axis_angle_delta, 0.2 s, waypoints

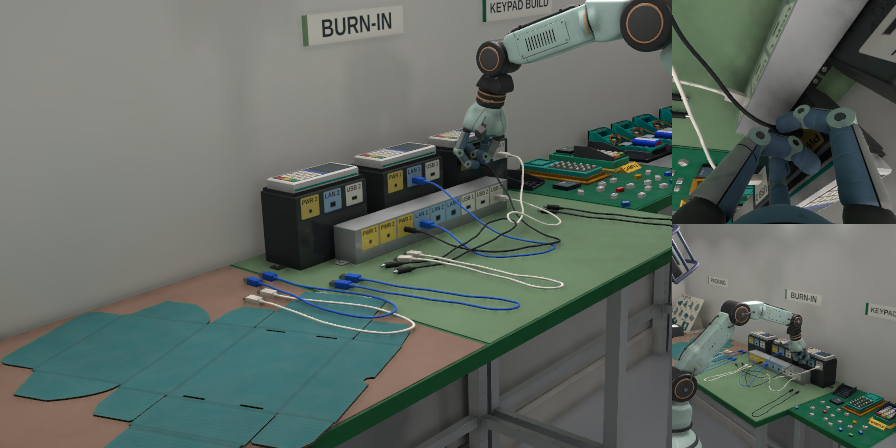R 644 -7 900, 27 0 -96, 96 0 27, 16, tips 0 27 99, 8 -5 127, -9 -6 126. Base. Camera -528 1545 1338, 69 -67 -27, -70 -71 -6

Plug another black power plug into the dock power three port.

position: 0.6 0.1 0.0; rotation: -0.36 -0.93 0.00 0.5; gripper: 0.1; thumb: 0.0 0.0 -0.1; index: -0.5 0.5 -0.1; middle: 0.7 0.5 -0.2
base: 0.0 0.0 0.0
